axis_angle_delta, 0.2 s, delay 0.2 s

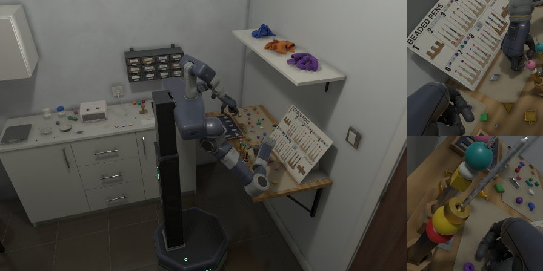R 422 -45 871, 0 0 -100, 18 98 0, 14, tips 18 27 106, 17 67 108, 6 43 74, -10 40 66, -21 39 60. L 321 190 1066, 0 0 -100, -87 50 0, 16, tips 17 -25 107, 17 -69 108, 7 -44 74, -10 -40 66, -21 -39 60. Base. Camera -297 -1358 2062, 23 79 -57, 96 -28 0

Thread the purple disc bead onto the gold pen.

right position: -0.2 0.2 -1.4; gripper: 1.4; thumb: 0.0 0.0 0.0; index: 0.0 -0.1 0.0; middle: 0.0 0.0 -0.1; ring: 0.0 0.0 0.0; little: 0.0 0.0 0.0
left gripper: 1.6; thumb: 0.0 0.1 0.0; middle: 0.0 0.0 -0.1; ring: 0.0 0.0 0.0; little: 0.0 0.0 0.0
